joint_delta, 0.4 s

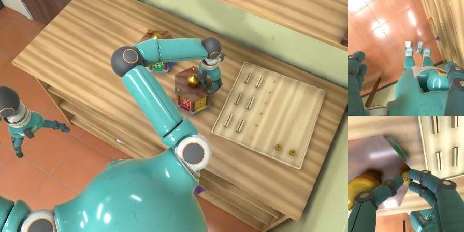R joints 136 14 119 121 71 69 -122, 330 -463 155, -4 -2 -100, -91 -40 5, 7, tips 0 -12 145, 12 12 147, -12 11 146. L joints 131 71 -58 121 -47 106 -1, 300 146 376, 0 0 -100, 0 -100 0, 126, tips 0 75 145, 12 -74 147, -12 -74 147. Torso joints 436. Base. Camera -225 -51 1257, 41 -19 -89, -47 -88 -3

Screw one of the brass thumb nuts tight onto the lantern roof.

R457492469494528559863494t500511495i500490496m500492497 L500500500499500500500500 B500500500
